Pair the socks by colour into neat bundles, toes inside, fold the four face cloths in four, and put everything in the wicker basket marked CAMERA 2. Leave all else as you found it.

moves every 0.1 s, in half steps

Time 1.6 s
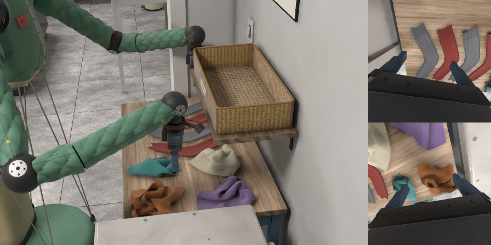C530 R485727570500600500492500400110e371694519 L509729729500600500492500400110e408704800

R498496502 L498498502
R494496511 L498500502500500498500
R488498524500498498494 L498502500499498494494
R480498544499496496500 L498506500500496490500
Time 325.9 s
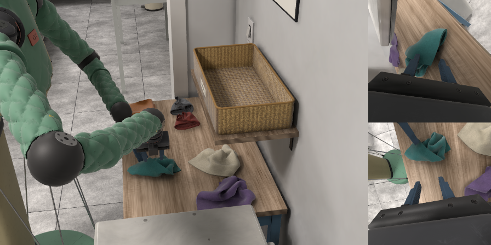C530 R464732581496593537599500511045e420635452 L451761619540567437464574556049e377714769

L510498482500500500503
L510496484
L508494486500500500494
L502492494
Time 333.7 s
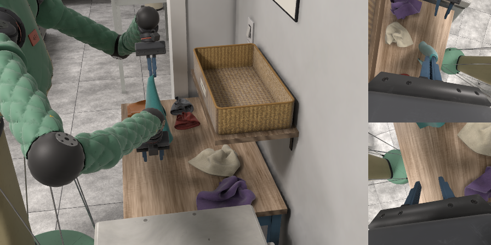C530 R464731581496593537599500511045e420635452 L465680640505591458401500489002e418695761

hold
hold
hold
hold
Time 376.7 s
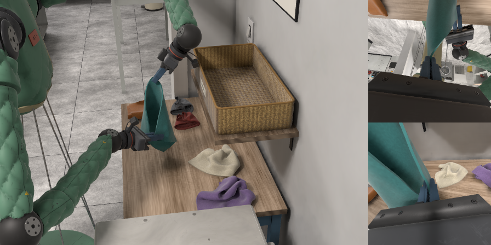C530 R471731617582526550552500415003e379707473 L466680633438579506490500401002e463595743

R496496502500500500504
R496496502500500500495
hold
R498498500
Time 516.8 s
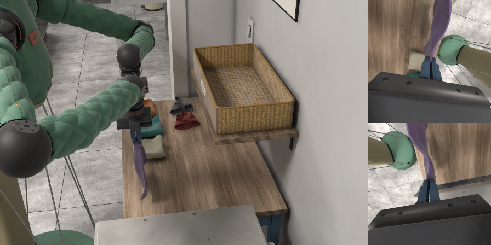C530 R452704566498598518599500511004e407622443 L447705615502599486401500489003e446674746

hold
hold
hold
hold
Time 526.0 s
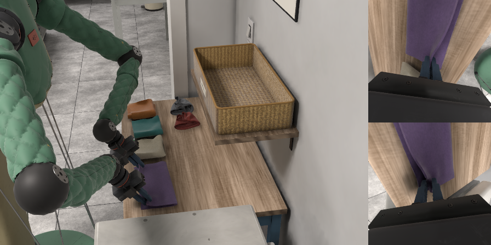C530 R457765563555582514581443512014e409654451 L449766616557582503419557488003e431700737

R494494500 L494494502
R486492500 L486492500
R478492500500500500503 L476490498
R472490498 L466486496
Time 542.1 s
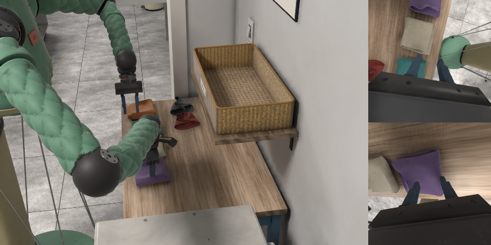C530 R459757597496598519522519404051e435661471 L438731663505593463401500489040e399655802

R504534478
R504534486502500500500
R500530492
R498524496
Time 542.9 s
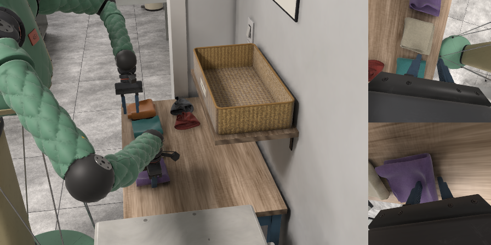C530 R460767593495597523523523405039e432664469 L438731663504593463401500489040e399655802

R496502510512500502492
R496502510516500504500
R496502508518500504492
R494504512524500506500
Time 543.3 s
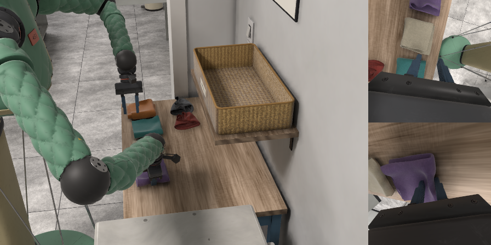C530 R460767595492594533522534408025e429664467 L438732663504593463401500489040e399655802

R494504512528500506494
R494506516530500506500e488504492
R494506514530502506490e490504494
R494508514522502506500e494510500
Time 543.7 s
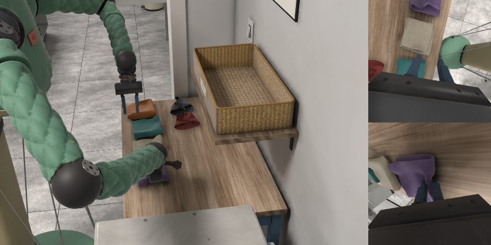C530 R460767596488585551520552417014e425662464 L438732663504593463401500489040e399656802

R496506510514500504493
hold
R496506508502500500494
R496506508502500500494
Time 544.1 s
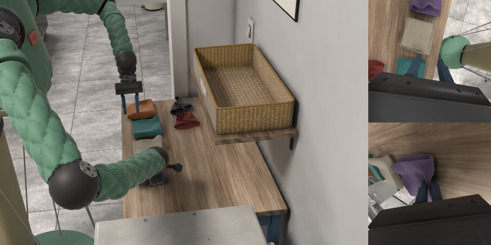C530 R460767597486582555519557420011e424663463 L438732663504593463401500489040e399656802

R496506506502500500495
hold
hold
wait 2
R496500504
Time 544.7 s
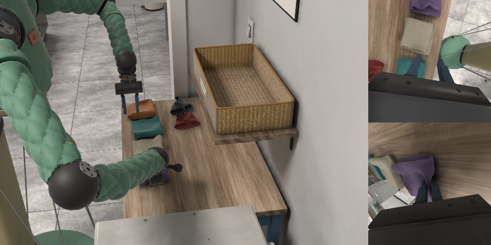C530 R460767597486581556519558421011e424663463 L438732663504593463401500489040e399655802

R496492504500500500500
R496482504502500500500
R496474504504500500500
R496466506504500502500
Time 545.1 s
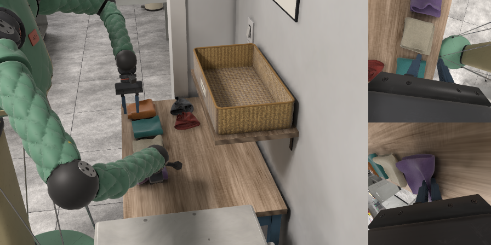C530 R459764598486581558519559422009e423662462 L438732663504593463401500489040e399656802

R498460508504500502500
R500454510506502502500
R500452510508502500500
R498450512508502500500
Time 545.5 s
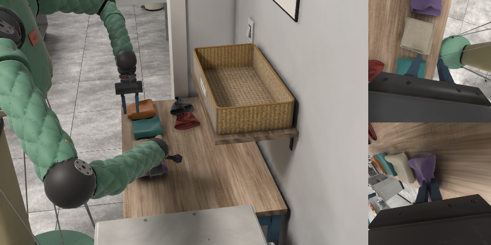C530 R459755599486578561517562424009e422659460 L438731663504593463401500489040e399655802

R500446514506502502500e508482498
R502444516506500502500
R504440518506500502500
R504440516508502502500
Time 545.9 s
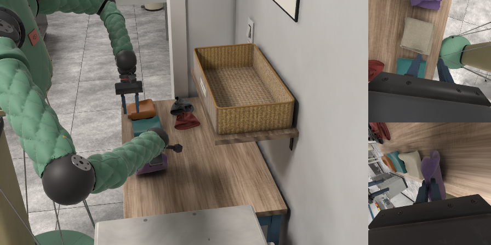C530 R460743602486576564516565426009e423655459 L438732663504593463401500489040e399655802

R506436516508504502500
R510432516508504500500
R512430516506504500500
R512442514506502502500
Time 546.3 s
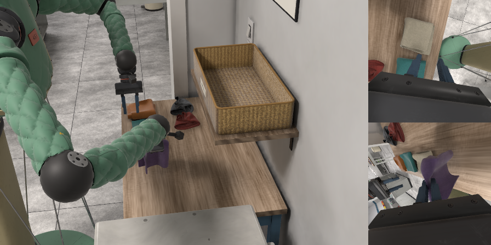C530 R463730606487572568514569429009e422652457 L438731663504593463401500489040e399655802

R508458512
R502476508
R500490502502502500500
R498496500
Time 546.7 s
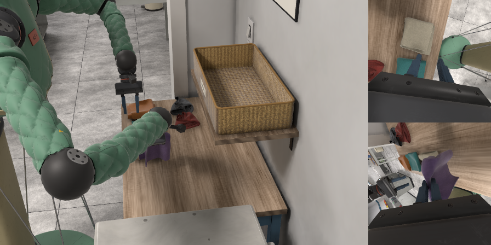C530 R464724607487571569512570430009e423651457 L438732663504593463401500489040e399655802

hold
hold
hold
R498498504
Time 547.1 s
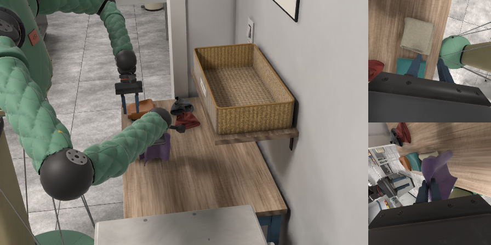C530 R464724607487571570512571430009e423651457 L438731663504593463401500489040e399655802

Re512500508
hold
hold
hold
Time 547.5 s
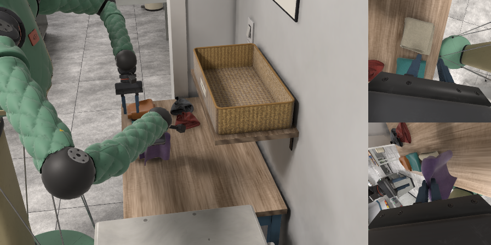C530 R464724607487571570512571430009e423650457 L438732663504593463401500489040e399655802

hold
hold
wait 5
R500478504
R504454506
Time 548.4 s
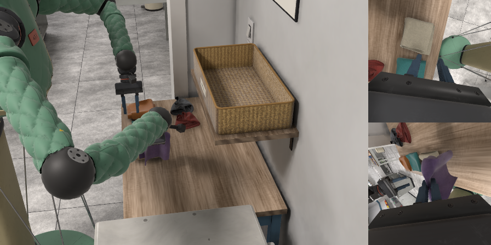C530 R464723608487571570512571430009e423650457 L438732663504593463401500489040e399655802

R508430508
R512414512500502500500
R514404514e522468506
R516406516498502500500
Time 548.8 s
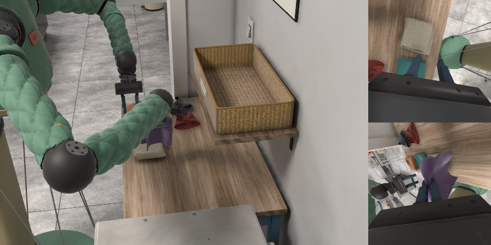C530 R467706609488571569512570430009e425644457 L438732663504593463401500489040e399655802

R516402518
R516404518500502500500
R516406518500504500500
R516402520e532472518
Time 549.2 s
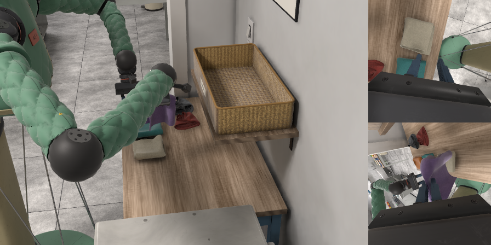C530 R471686613490572569510569429009e430638458 L438732663504593463401500489040e399655802

R516402522500502500500e538468524
R518398526498502500500e542466524
R518396528498502500500e544466528
R518396530498502500500
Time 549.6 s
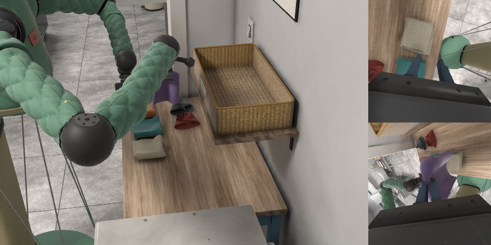C530 R475666618491573568510569428009e437630462 L438732663504593463401500489040e399655802

R520398530
R520404532498502500500
R524410534498504500500
R528418538e550464546
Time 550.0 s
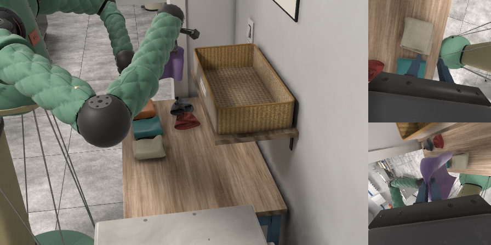C530 R481645625492574567508567426009e446622469 L438732663504593463401500489040e399655802

R538424540498502500500
R546430542496502500500
R556446546494500498500
R562464546494500498500
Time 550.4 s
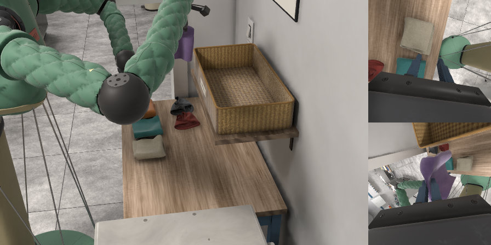C530 R491631634492576565509565424009e457615481 L438732664504593463401500489040e399655802

R570480544494502500500
R574488542494502498500e550486570
R580492542494500498500e550488572
R580494540492502498500e546492574
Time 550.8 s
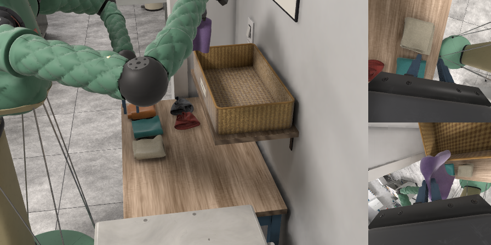C530 R507629644492579561509562422009e467612494 L438732664504593462401500489040e399655802

R580498540492502498500e544490578 Le506500498
R576500536490502498500
R574508534488500498500
R572516534486500496500
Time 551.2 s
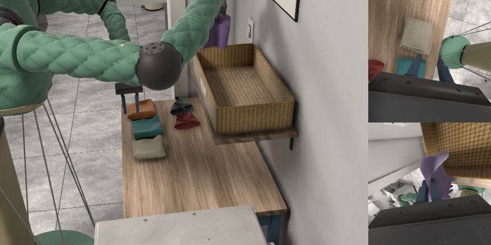C530 R524630652493583555509556418009e475609510 L438732664504593462401500489040e399655802

R564524530486500496500
R556526526486502496500e528492572
R536530518486502498500e522492560
R520534516484500498500
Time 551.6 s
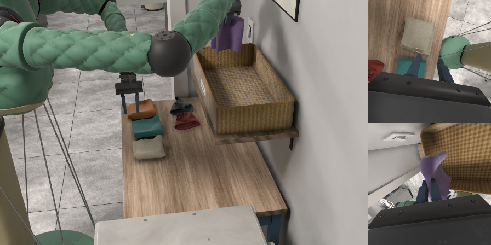C530 R537636659494588547509547412009e480607522 L438732664504593462401500489040e399655802

R510540512484500496500
R508546510486500496500
R508550508486500498500
R504554506486500500500e512512542
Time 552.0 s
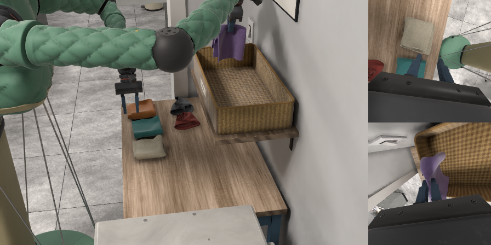C530 R539646662496593537510538408009e483607529 L438732664504593462401500489040e399655802

R502546504488502498500e510508536
R498534500490502498500e508506530
R496516498
hold
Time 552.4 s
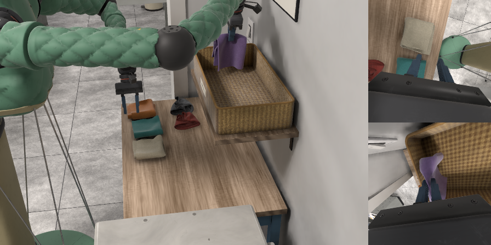C530 R540654663496595531510531405009e483608532 L438732664504593462401500489040e399656802

hold
R498496496
hold
hold
R498496496
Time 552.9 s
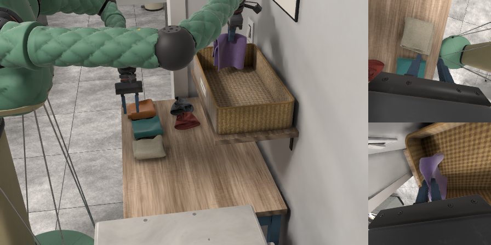C530 R540654663496595531510531406009e483608533 L438732664504593462401500489040e399656802

R498496494
hold
hold
hold
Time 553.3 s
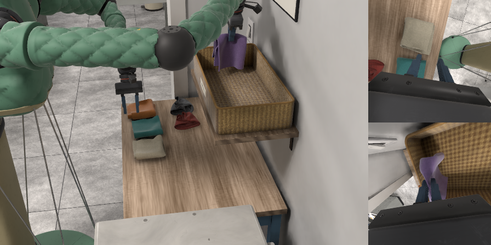C530 R540654662496595531510531406009e483608532 L438732664504593462401500489040e399656802

R498496496498498500500
hold
hold
hold
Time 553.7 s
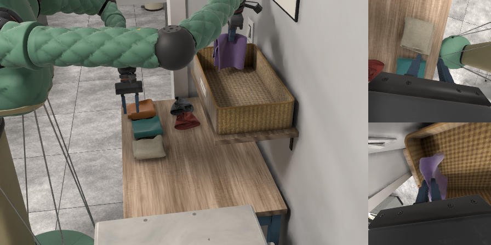C530 R540654662496595530511531405009e483608532 L438732664504593462401500489040e399656802

hold
hold
hold
hold
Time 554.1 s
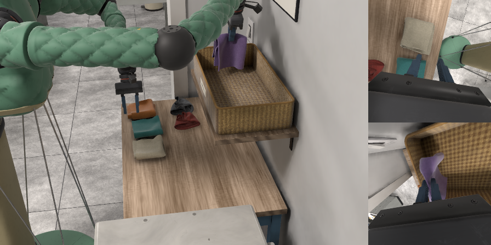C530 R540654662496595530511531405009e483608532 L438732664504593462401500489040e399656802

hold
hold
hold
hold
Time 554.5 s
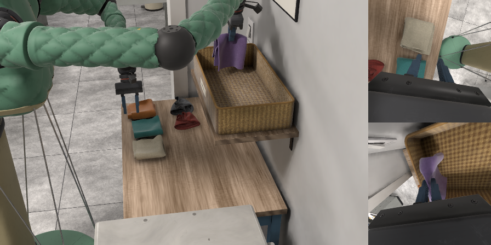C530 R540654662496595530511531405009e483608532 L438732664504593462401500489040e399656802

hold
hold
hold
hold
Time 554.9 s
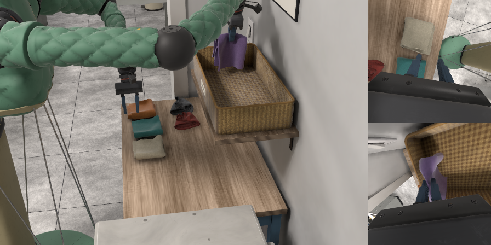C530 R540654662496595530511531405009e483608532 L438732664504593462401500489040e399656802

hold
R496508502
R496518506498500498500
R496528506496500498500
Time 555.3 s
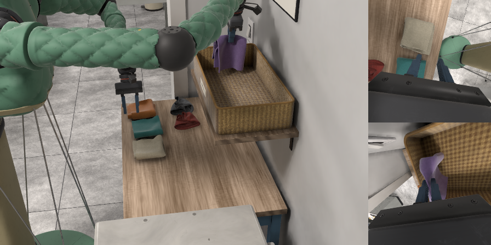C530 R540656663496595530511530405009e484609533 L438732664504593462401500489040e399656802

R498532504
R498530500496500500500
R498522494
R498514484500500500500
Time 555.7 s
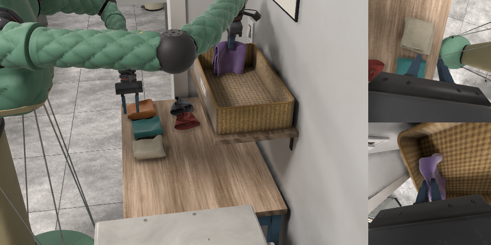C530 R540663664497596528511528405009e484611535 L438732664504593462401500489040e399656802

R498510474504500500500
R500510470506500500500
R500510470508502500500e494520480
R500510470510500500500
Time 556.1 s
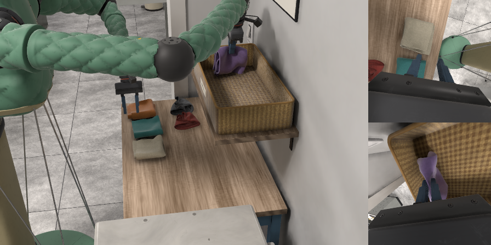C530 R540666659496595532510532406009e482615528 L438732664504593462401500489040e399656802

R502510470510500502500
R502514472512500502500
R500512472512500502500
R500512472512500500500
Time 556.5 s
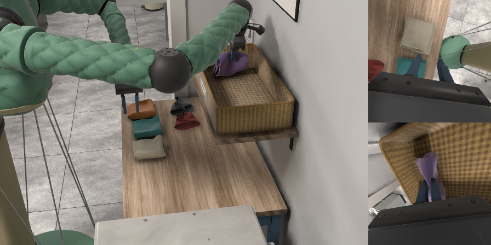C530 R541669653495592540510540409009e480620521 L438732664504593462401500489040e399655802

R500514472512500500500
R500516474512500502500
R500516476512500502500
R500514480510500500500
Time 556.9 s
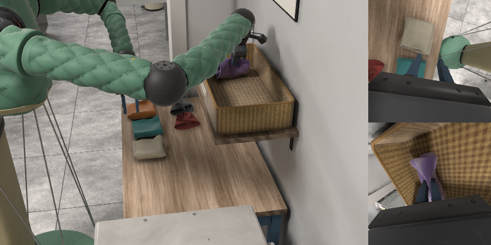C530 R541673648494588547510547412009e477625514 L438732664504593462401500489040e399655802

R500508486508500500500
R498504492
hold
hold
hold
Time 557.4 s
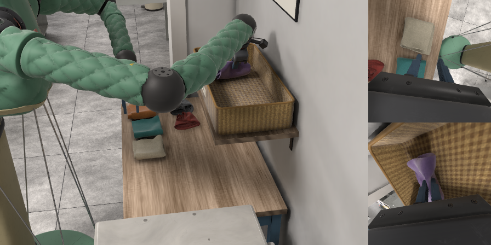C530 R542675646494587549510550414009e475628512 L438732664504593462401500489040e399655802

R498500494504500500500e502504506
R498506488506500500500e498514500
R498514482508500500500e494524494
R498518482510500502500
